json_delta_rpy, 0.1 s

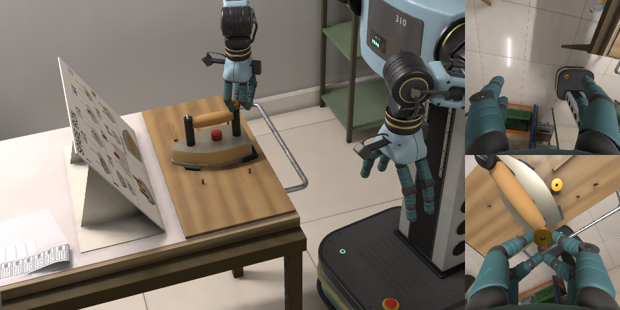R 437 -153 151, 0 0 -100, -70 -71 0, 20, tips 18 -18 131, 19 19 131, -19 7 127, -19 -6 127. L 412 410 278, 0 0 -100, 0 -100 0, 112, tips 19 66 131, 19 -66 131, -19 -66 131, -19 66 131. Base. Camera 1033 1129 1057, -32 -73 -60, -90 44 -6

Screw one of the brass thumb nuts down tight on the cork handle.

{"right": {"position": {"x": 3.5, "y": 1.2, "z": 0.0}, "rotation": {"roll": -0.1, "pitch": -0.1, "yaw": -11.8}, "grip": 0.05}}
